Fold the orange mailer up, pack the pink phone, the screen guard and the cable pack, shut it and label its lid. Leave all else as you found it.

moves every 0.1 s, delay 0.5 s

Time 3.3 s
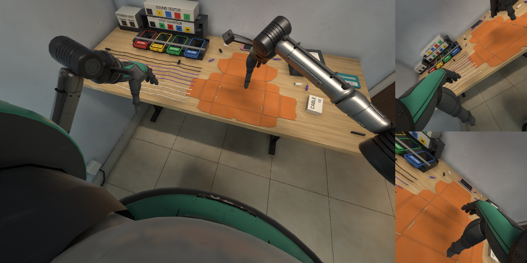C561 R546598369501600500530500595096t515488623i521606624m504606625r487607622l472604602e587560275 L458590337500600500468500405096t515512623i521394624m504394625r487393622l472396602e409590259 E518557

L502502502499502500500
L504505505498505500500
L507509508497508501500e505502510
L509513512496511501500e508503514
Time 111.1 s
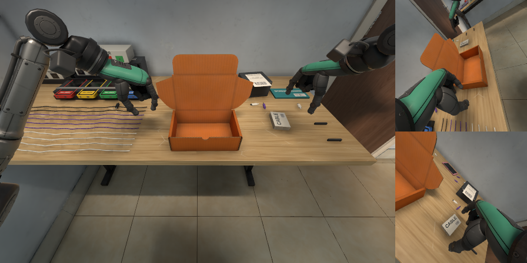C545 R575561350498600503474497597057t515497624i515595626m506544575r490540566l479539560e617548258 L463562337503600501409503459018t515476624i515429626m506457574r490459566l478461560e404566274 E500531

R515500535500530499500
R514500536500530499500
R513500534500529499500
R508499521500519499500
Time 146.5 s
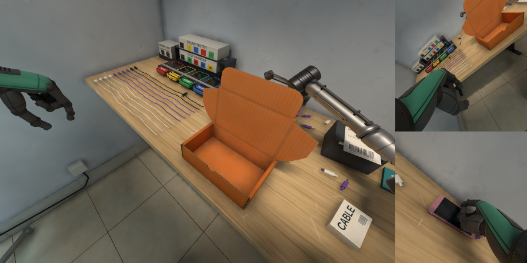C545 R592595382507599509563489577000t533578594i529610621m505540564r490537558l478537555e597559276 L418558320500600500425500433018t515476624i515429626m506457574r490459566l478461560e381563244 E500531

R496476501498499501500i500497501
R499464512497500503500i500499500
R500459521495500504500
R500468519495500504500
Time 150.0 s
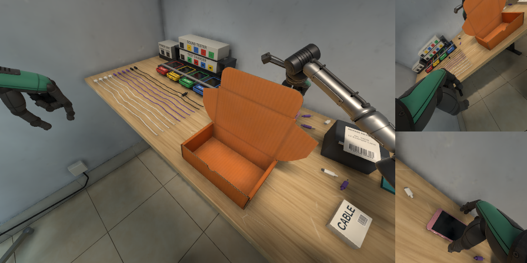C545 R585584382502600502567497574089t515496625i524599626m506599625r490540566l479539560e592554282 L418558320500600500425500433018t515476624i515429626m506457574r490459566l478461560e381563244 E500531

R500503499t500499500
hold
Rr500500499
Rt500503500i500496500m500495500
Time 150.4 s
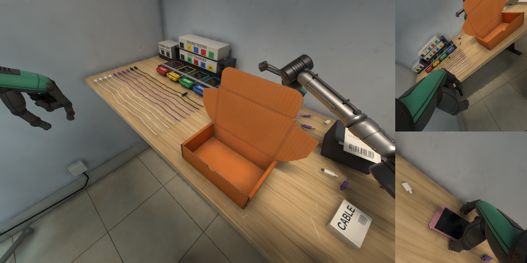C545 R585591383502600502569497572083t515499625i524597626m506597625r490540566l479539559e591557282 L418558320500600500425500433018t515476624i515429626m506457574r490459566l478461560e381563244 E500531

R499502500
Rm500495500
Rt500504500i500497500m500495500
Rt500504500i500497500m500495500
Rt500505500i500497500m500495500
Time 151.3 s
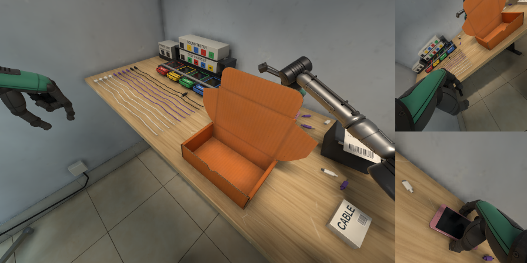C545 R585592383501600502569498572076t515499624i523591626m506589625r490540566l479539560e591557282 L418558320500600500425500433018t515476624i515429626m506457574r490459566l478461560e382563244 E500531

Rt501507501i500496500
Rt501507501i500501500
Rt501505501i500500499m500499500
Rt501510501i500497500m500496500r500500499l500501499
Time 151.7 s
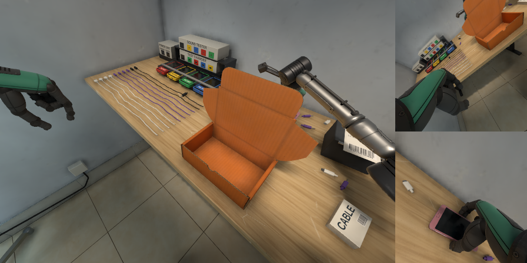C545 R584592383501600502569498572071t514501624i523586626m506589625r490540566l479539560e591557282 L418558320500600500425500433018t515476624i515429626m506457574r490459566l478461560e382563244 E500531

R501502500t501515500i500493500m500493499r500500497l500500497
Rt501517499i500492500m500493499
R501502500r500500497l501500497
Rt501517499i499492499r500500497l501501497
R501501500
Ri499492500r500500497l500500498
Rr500500497l500500498
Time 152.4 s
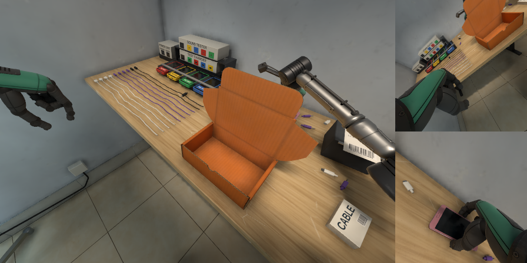C545 R584592383501600502569498572067t515504625i524585625m506586625r490540565l479539558e591557282 L418558320500600500425500433018t515476624i515429626m506457574r490459566l478461560e382563244 E500531

hold
hold
R501499500r500501498l500501498
R501498500
R501495500e502495501
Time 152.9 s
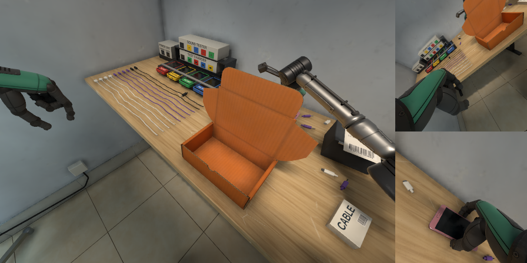C545 R584592383501600502569498572065t515505624i523584625m506586625r490540561l479540554e591557282 L418558320500600500425500433018t515476624i515429626m506457574r490459566l478461560e382563244 E500531

R500492500r499501499l500501499
R500489500
R500490500t501515499i500492499m500491499r499502499
R500485499
R500480498
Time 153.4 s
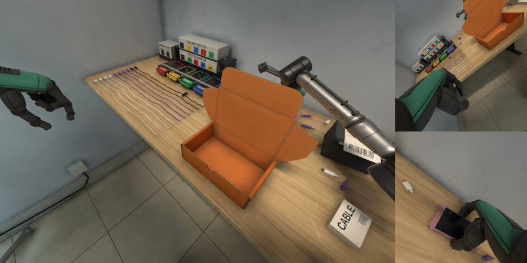C545 R585592383501600502569497572065t515505624i524585626m506586625r490540557l479541552e591557282 L418558320500600500425500433018t515476624i515429626m506457574r490459566l478461560e381563244 E500531

R500474496
R501469493
R502465489
R502462486
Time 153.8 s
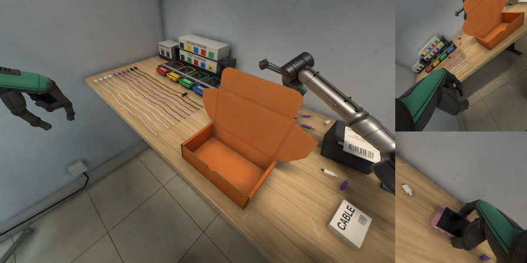C545 R585589383502600502569497572059t515510624i523582626m506585625r490542556l478542551e592555282 L418558320500600500425500433018t515476624i515429626m506457574r490459566l478461560e381563244 E500531

R501463483
R502466481e512489495
R502473482e512491494
R503482485e509494495
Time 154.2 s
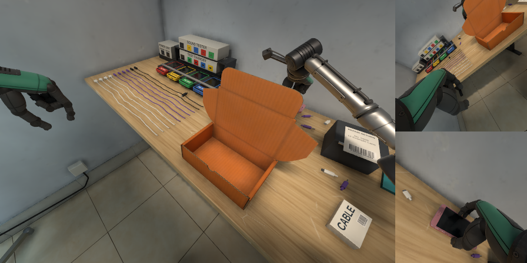C545 R585579381502600502569497572059t515509624i524582625m507585625r490542556l478542551e593552282 L418558320500600500425500433018t515476624i515429626m506457574r490459566l478461560e381563244 E500531

R502491492
R501496497
hold
hold
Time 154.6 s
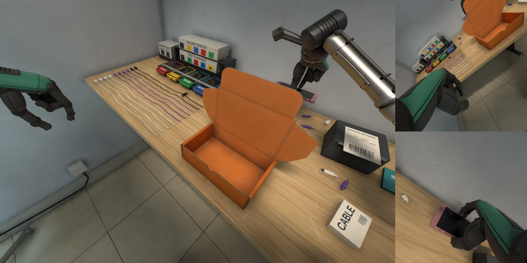C545 R585564374502600503569497572059t515509624i524582625m507585625r490542556l478542551e597548280 L418558320500600500425500433018t515476624i515429626m506457574r490459566l478461560e381563244 E500531

B500501499
B498506491
B496517476
B493529459
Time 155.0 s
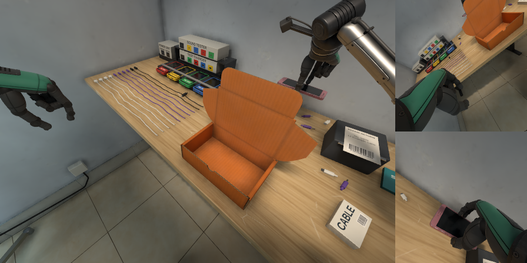C545 R586560370502600502569497572059t515509624i524582625m507585625r490542556l478542551e600547279 L418558320500600500425500433018t515476624i515429626m506457574r490459566l478461560e381563244 E500531

B491540445
R496497499 B489547436
B489550431
B489549431
B490545437
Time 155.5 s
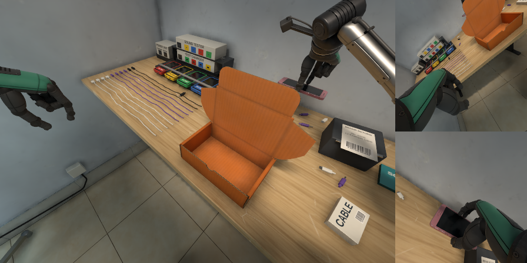C545 R586560370501600502569498572059t515509624i524582625m507585625r490542556l478542551e599547278 L418558320500600500425500433018t515476624i515429626m506457574r490459566l478461560e380563244 E500531

B491537447
B494527461
B496515478
hold
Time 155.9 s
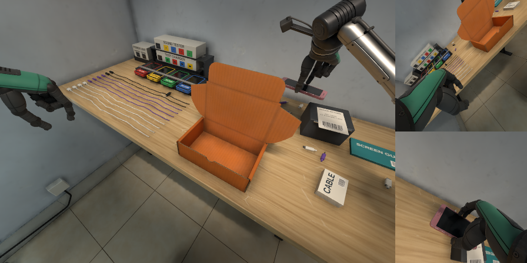C545 R586560371502600502569497572059t515509624i524582625m507585625r490542556l478542551e599547276 L418558320500600500425500433018t515476624i515429626m506457574r490459566l478461560e380563247 E500531

hold
hold
hold
hold
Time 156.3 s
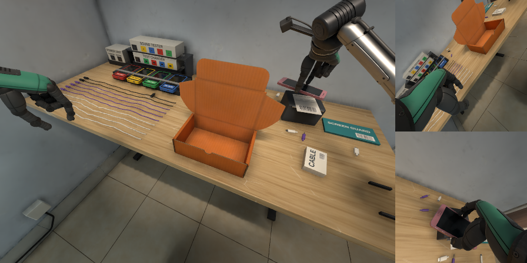C545 R586559371502600502569497572059t515509624i524582625m507585625r490542556l478542551e601547279 L418558320501600500425500433018t515476624i515429626m506457574r490459566l478461560e382563245 E500531

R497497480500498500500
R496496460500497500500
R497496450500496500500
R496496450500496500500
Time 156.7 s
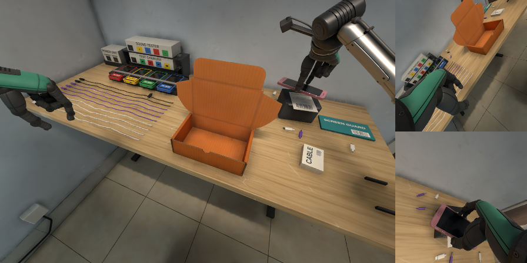C545 R586560371502600502569497572059t515509624i524582625m507585625r490542556l478542551e600547279 L418558320500600500425500433018t515476624i515429626m506457574r490459566l478461560e381563244 E500531

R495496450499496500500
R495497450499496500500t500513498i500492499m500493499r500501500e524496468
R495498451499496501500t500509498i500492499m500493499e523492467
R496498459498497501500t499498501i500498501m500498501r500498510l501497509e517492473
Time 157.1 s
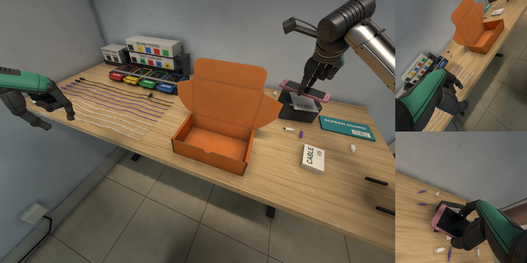C545 R586559365502600502568497573059t515509624i524582625m507585625r490542556l478542551e605548274 L418558320500600500425500433018t515476624i515429626m506457574r490459566l478461560e382563244 E500531

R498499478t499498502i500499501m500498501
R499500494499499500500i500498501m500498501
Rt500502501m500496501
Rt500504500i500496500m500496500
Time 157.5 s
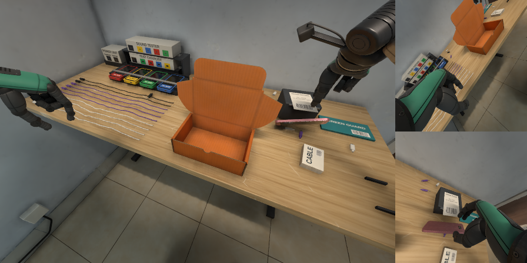C545 R584558343502600504563496577035t516525623i523574625m506576624r490543556l478542551e615549261 L418558320500600500425500433018t515476624i515429626m506457574r490459566l478461560e382563244 E500531

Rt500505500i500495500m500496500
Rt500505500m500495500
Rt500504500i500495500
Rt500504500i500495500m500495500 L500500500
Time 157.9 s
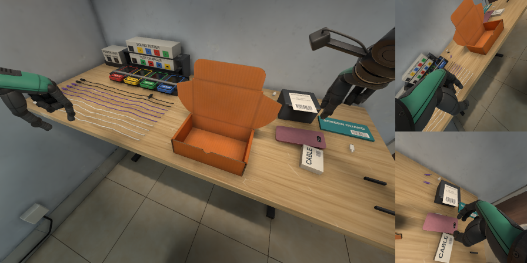C545 R583558332501600503561497579030t515525624i523569625m506572625r490541565l479538559e619547255 L418558320500600500425500433018t515476624i515429626m506457574r490459566l478461560e381563244 E500531

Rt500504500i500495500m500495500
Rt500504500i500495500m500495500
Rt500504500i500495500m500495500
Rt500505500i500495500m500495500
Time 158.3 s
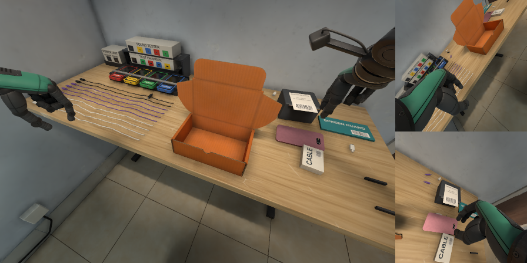C545 R583558332502600503561497579022t515530624i523565625m506568625r490541566l479538560e619547254 L418558320500600500425500433018t515476624i515429626m506457574r490459566l478461560e381563244 E500531

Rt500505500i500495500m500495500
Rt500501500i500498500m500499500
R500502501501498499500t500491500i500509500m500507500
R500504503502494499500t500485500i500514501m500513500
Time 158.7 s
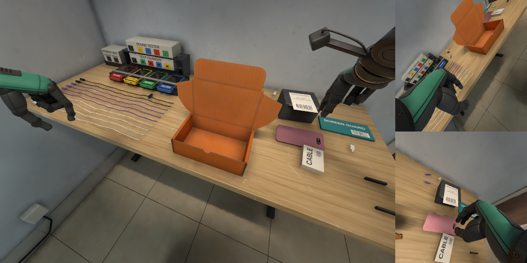C545 R583558332501600502561497579010t515535624i523558625m506561625r490541566l479538560e619547254 L418558320500600500425500433018t515476624i515429626m506457574r490459566l478461560e382563244 E500531

R501506504503492499500t500481500i500516500m500517500
R501506504503491498500t500481500i500517500m500518500
R501506504503491498500t500481500i500520499m500518500
R501507505503491498500t500481500i500522500m500518500
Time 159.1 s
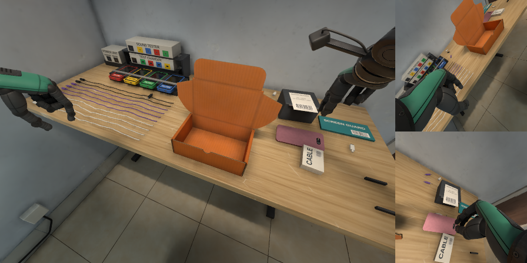C545 R583558332501600502561497579000t515540625i524553626m506555625r490541566l479538560e619547254 L418558320500600500425500433018t515476624i515429626m506457574r490459566l478461560e382563244 E500531

R501508505503491499500t500482500i500520500m500517500
R501509505502491499500
R501511504502492499500
R501513504502494499500
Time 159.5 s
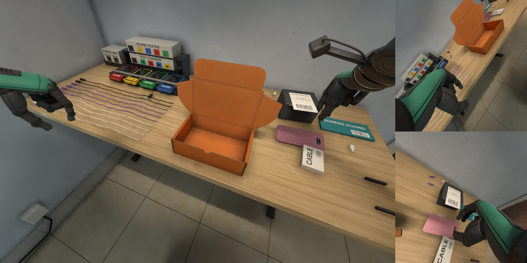C545 R583560334503600506554494584030t515524625i523567626m506570625r490541566l479538560e621547251 L418558320500600500425500433018t515476624i515429626m506457574r490459566l478461560e382563244 E500531

R501515504502496499500
R501517503
R501519502
R501519502
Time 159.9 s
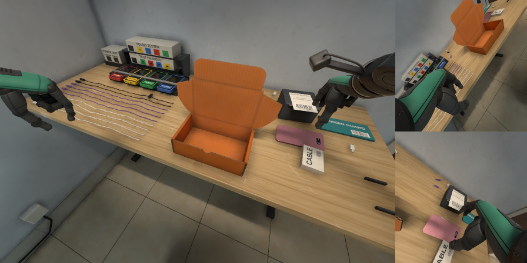C545 R583563337504599510541489591080t515499625i524595626m506594626r490541566l479538560e623545246 L418558320500600500425500433018t515476624i515429626m506457574r490459566l478461560e382563244 E500531

R501519502500499500500
R501518502
R501513502
R500506501
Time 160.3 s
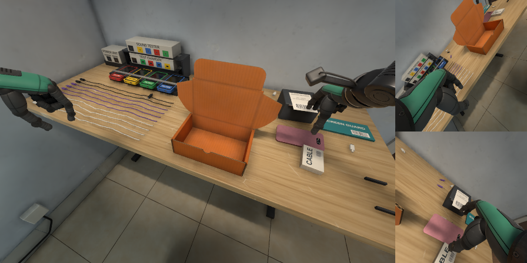C545 R584570338505599513535486593084t515497625i524596626m506596625r490541566l479538560e624545243 L418558320500600500425500433018t515476624i515429626m506457574r490459566l478461560e382563244 E500531

hold
hold
hold
hold
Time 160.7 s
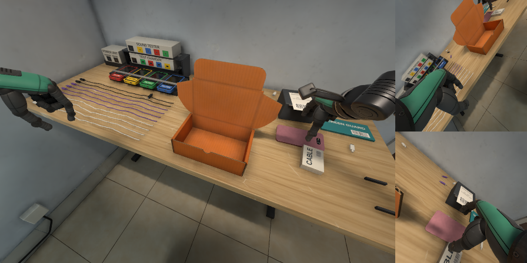C545 R584578339505599513534486593084t515497625i524596626m506596625r490541566l479538560e624546242 L418558320500600500425500433018t515476624i515429626m506457574r490459566l478461560e382563244 E500531

R501511501
R501522503
R501525504
R501521503
R501517502
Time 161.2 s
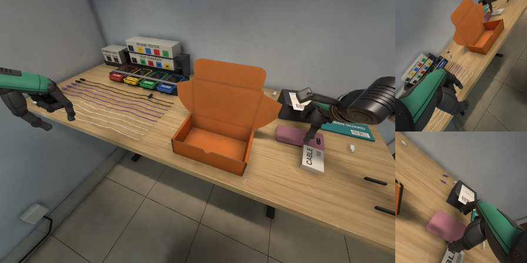C545 R584579340505599513534486593084t515497625i524596626m506596625r490541566l479538560e624547242 L418558320500600500425500433018t515476624i515429626m506457574r490459566l478461560e382563244 E500531

R501514501
R500508501
R500503500
Rt500501500
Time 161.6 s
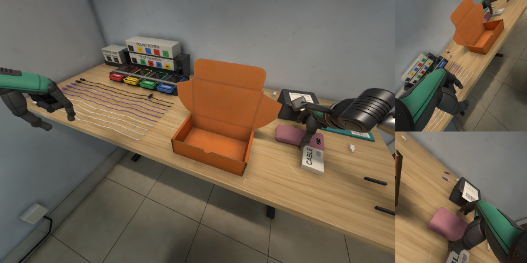C545 R584586341505599513534486593084t515497625i524596626m506596625r490541566l479538560e624549241 L418558320500600500425500433018t515476624i515429626m506457574r490459566l478461560e381563244 E500531

hold
Rt500502500i500499500m500497500
Rt500504500i500497500m500495500
R500502500
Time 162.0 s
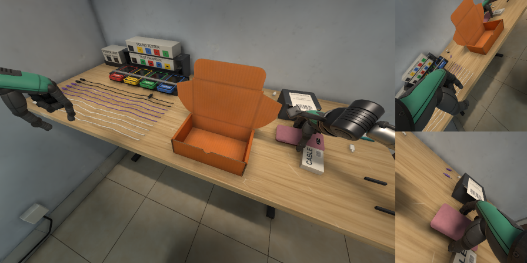C545 R585592342505599513534486593084t515497625i524596626m506596625r490541566l479538560e624550242 L418558320500600500425500433018t515476624i515429626m506457574r490459566l478461560e382563244 E500531

Rt500505500i500497500m500495500
R500502501t501506500i500497499m500495500
Rm500495500
Rt501507501i500497500m500495500
Rt501508501i500494500m500495500
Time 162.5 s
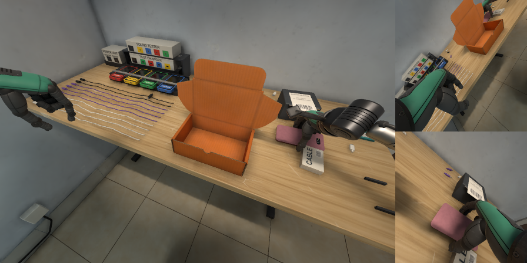C545 R585592342505599512534487593081t515497624i524594626m506592625r490541566l479538560e624551242 L418558320500600500425500433018t515476624i515429626m506457574r490459566l478461560e382563244 E500531

Rm500495500
Ri500495500m500495500
Rt501501500i500495500m500500499
Ri500495500
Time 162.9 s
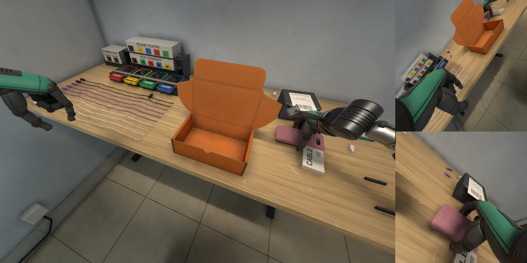C545 R584592342505599512534487593075t514499624i523590625m506587625r490541566l479538560e623551242 L418558320500600500425500433018t515476624i515429626m506457574r490459566l478461560e382563244 E500531

Rt500502500i501500500m500499499
Rt501508501i500499500m500496500r500500499l500501499
Rt501514501i500496500m500494500r500500497l500501498
R500501500t501517501i499494500m500493500l501500497
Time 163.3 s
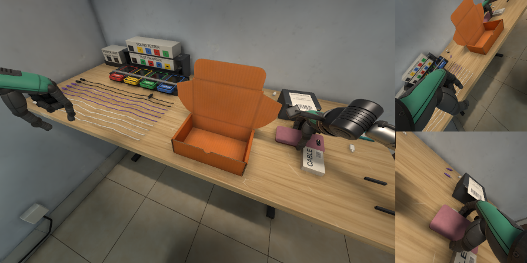C545 R585592342505599512534487593068t515501624i523584625m506583626r490541566l479538560e623551242 L418558320500600500425500433018t515476624i515429626m506457574r490459566l478461560e382563244 E500531

R501498501499501500500r500500497l501501497
R501493501497500501500t501515500i499494500m500493499r500500497
R501488501494498502500i499493500l501500498
R500486498492495503500t501513500m500493499r500500497l500500498
R499488494492485502500t500510499i500491499m500491499l500500498
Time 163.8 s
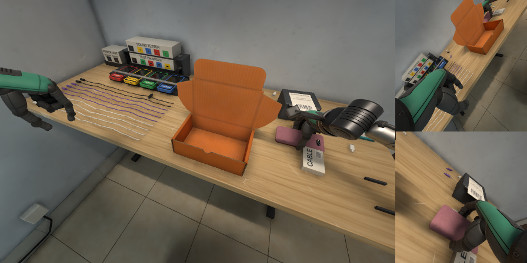C545 R585592342505599512534487593066t515502624i524583625m506583625r490541564l478539558e623551242 L418558320500600500425500433018t515476624i515429626m506457574r490459566l478461560e382563244 E500531

R499493488493474501500t500509499i500491499m500491499r500501497l500500498
R499497486495473501500t499501500i501497500m500498501r500500506l500499506
R500499491498484501500t499502500i501497500m500497501l500499506
Rt499502500i501497500m500497501
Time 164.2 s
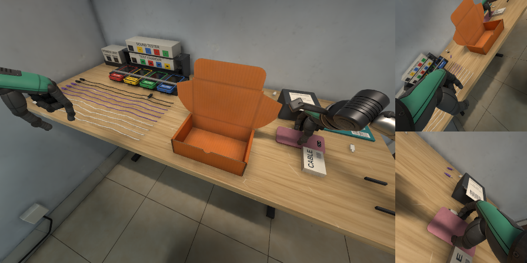C545 R585589341502600506533493594047t516515625i523578625m506577624r490541561l479540555e623551243 L418558320500600500425500433018t515476624i515429626m506457574r490459566l478461560e381563244 E500531

Rt500504500i500496500
R500500500500500500500t500504500i500496500m500495500
Rt500504500i500497500m500496500
Rt500504500i500496500m500496500
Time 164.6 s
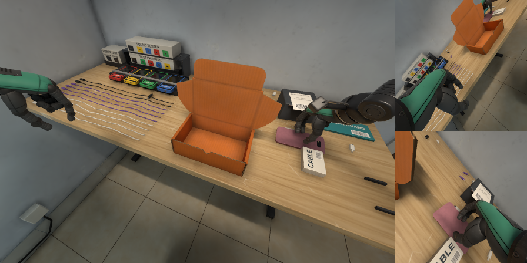C545 R584586337501600498502502600033t515522624i523570625m506570625r490540562l479539556e625545240 L418558320500600500425500433018t515476624i515429626m506457574r490459566l478461560e381563244 E500531

Rt500504500i500496500m500495500
Rt500504500
Rt500504500i500496500m500495500
Rt500504500i500496500m500495500
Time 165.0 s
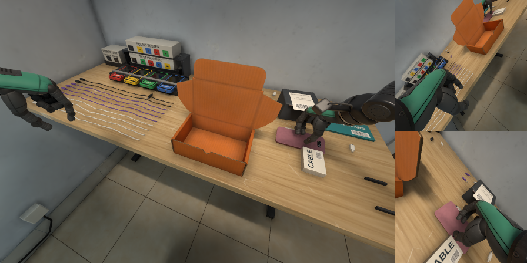C545 R584586337500600498500502600025t515526624i524566625m506565625r490541566l478539559e626544238 L418558320500600500425500433018t515476624i515429626m506457574r490459566l478461560e382563244 E500531

Rt500504500i500496500m500495500
Rt500504500i500496500m500495500
Rt500504500i500496500m500495500
Rt500504500i500496500m500496500
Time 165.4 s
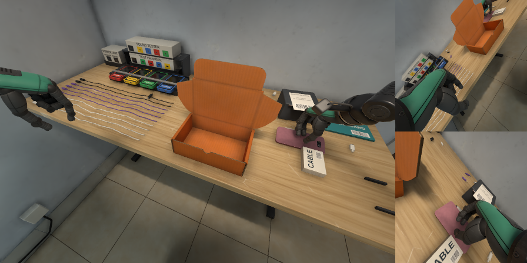C545 R584586337500600498500502600015t515531624i524562625m506560625r490541566l478539559e626544238 L418558320500600500425500433018t515476624i515429626m506457574r490459566l478461560e382563244 E500531

Rt500498500i500503500m500507500
R499498500502503500500t500492500i500510500m500514500
R499496501503507499500t500486500i500515500m500517500
R499495501504509499500t500483500i500518500m500518500
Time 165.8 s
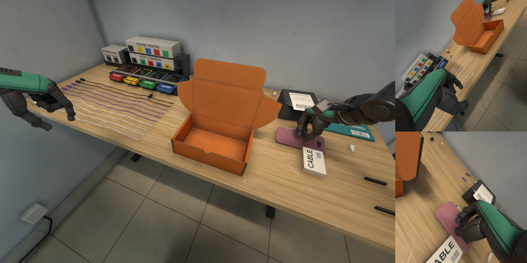C545 R584586337500600498500502600005t515535624i524557625m506554625r490541566l478539559e626544238 L418558320500600500425500433018t515476624i515429626m506457574r490459566l478461560e382563244 E500531

R499496501505510499500t500481500i500518500m500518500
R499496501505510499500t500481500i500518500m500519500
R499496500504510500500t500481500i500518500m500518500
R499496501504509500500t500485500i500514500m500514500
